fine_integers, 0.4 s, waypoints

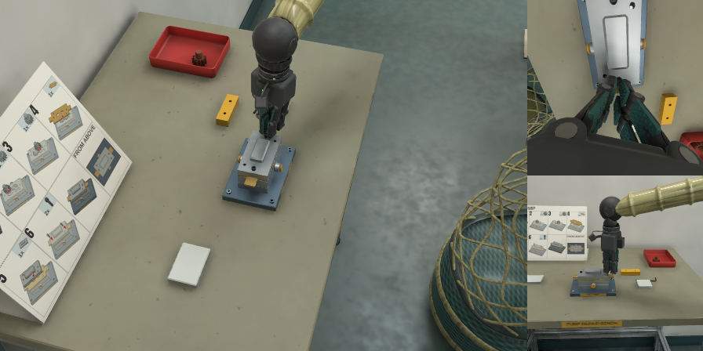R 825 15 98, 1 -1 -100, 75 -67 1, 8. Camera 931 1039 1132, -6 -65 -76, -100 8 0
82524,1479,9846,28579,12779,95,790

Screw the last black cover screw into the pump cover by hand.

81880,2326,9822,30927,5049,-10,8
